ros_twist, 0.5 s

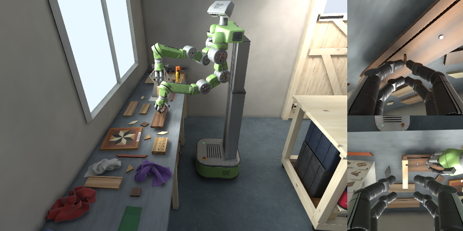R 533 153 1118, 0 0 -100, -1 100 0, 34, tips 19 -25 147, 18 25 146, -18 24 146, -18 -25 147. L 528 286 904, 26 -26 -93, 71 71 0, 2, tips 18 8 147, 18 -10 147, -18 -7 145, -18 6 145. Base. Camera 221 1730 1729, 12 -85 -51, -99 -11 -5

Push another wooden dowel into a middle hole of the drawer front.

right_twist: {linear: {x: 0.000, y: 0.000, z: 0.000}, angular: {x: 0.00, y: 0.00, z: 0.00}}
right_gripper: {position: 0.034}
right_thumb: {thumb_x: 0.000, thumb_y: 0.000, thumb_z: 0.000}
right_index: {index_x: 0.000, index_y: 0.000, index_z: 0.000}
right_middle: {middle_x: 0.000, middle_y: 0.000, middle_z: 0.000}
right_ring: {ring_x: 0.000, ring_y: 0.000, ring_z: 0.000}
left_twist: {linear: {x: 0.001, y: 0.000, z: -0.011}, angular: {x: 0.00, y: 0.00, z: 0.00}}
left_gripper: {position: 0.000}
left_thumb: {thumb_x: 0.000, thumb_y: 0.000, thumb_z: 0.000}
left_index: {index_x: 0.000, index_y: 0.000, index_z: 0.000}
left_middle: {middle_x: 0.000, middle_y: 0.000, middle_z: 0.000}
left_ring: {ring_x: 0.000, ring_y: 0.000, ring_z: 0.000}
cmd_vel: {linear: {x: 0.000, y: 0.000}, angular: {z: 0.000}}
